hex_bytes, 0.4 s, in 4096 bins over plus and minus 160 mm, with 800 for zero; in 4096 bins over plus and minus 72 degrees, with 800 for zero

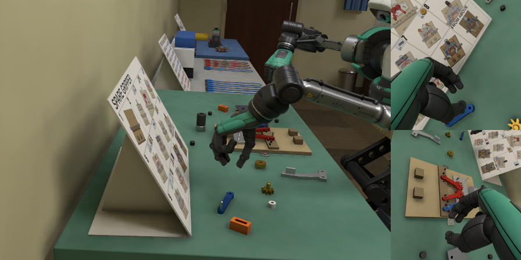R 303 315 1288, 0 100 1, -50 1 -87, 22, tips 15 29 124, 24 65 125, 6 65 125, -10 41 66, -22 39 60. L 104 361 798, 1 100 1, 89 0 -46, 19, tips 15 -29 124, 24 -64 125, 6 -64 125, -10 -40 66, -22 -39 60. Base. Camera 446, 2 35 94, 100 -5 0

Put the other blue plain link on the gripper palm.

800800800800800800C5F80080080080080080080080080080080080080080080063185C99A7F7804767CCF800800800800800800800800800800800800800800800800800800
